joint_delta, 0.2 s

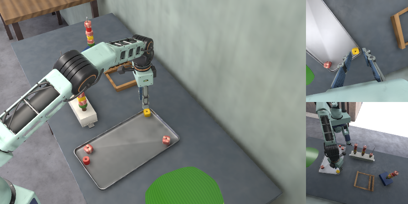R joints 30 65 24 55 -25 64 47, 654 -224 88, 0 -1 -100, 82 57 -1, 42. Torso joints 377. Base. Camera -187 -550 1042, 65 22 -73, 33 -95 1

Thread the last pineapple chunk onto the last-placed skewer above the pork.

R509515501475504516486500 T501 B500500500
